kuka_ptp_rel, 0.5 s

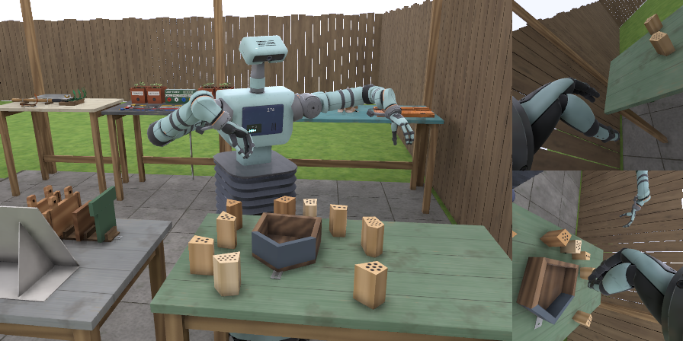R joints 65 65 -27 87 134 -93 -51, 567 -245 1115, 52 11 -85, -20 98 0, 0, tips 13 36 104, 18 44 105, 3 42 105. L joints 5 96 10 116 85 -57 53, 490 414 1072, 26 0 -97, -97 1 -26, 68, tips 13 1 105, 18 -79 106, 3 -79 105. Torso joints 246. Base. Camera 1843 -686 1491, -89 33 -30, 35 93 -2

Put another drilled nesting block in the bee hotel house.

R: PTP_REL {A1 -0.71, A2 1.10, A3 0.64, A4 1.86, A5 0.27, A6 0.49, A7 0.55}
L: PTP_REL {A1 -2.94, A2 -0.82, A3 3.91, A4 1.01, A5 0.00, A6 -1.21, A7 0.35}
SET_base({forward 79.6, left 7.6, turn_left 10.71})
